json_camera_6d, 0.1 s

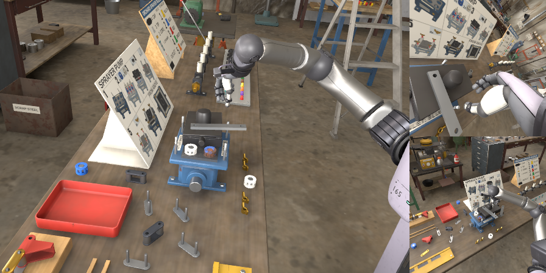R 56 -105 1050, -3 87 49, -38 -46 80, 31, tips 13 17 104, 20 61 105, 5 61 105, -8 34 55. Base. Camera 677, 8 -85 -52
{"arm": {"position": [0.056, -0.105, 1.050], "rotation": [-0.924, 0.163, -0.345, -0.381, -0.459, 0.802], "gripper": 0.031, "thumb": [0.013, 0.017, 0.104], "index": [0.020, 0.061, 0.105], "middle": [0.005, 0.061, 0.105], "ring": [-0.008, 0.034, 0.055]}, "base": [0.000, 0.000, 0.000]}

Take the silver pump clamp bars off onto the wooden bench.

{"arm": {"position": [0.050, -0.096, 1.034], "rotation": [-0.987, 0.058, -0.149, -0.159, -0.472, 0.867], "gripper": 0.031, "thumb": [0.013, 0.017, 0.104], "index": [0.020, 0.061, 0.105], "middle": [0.005, 0.061, 0.105], "ring": [-0.008, 0.034, 0.055]}, "base": [0.000, 0.000, 0.000]}
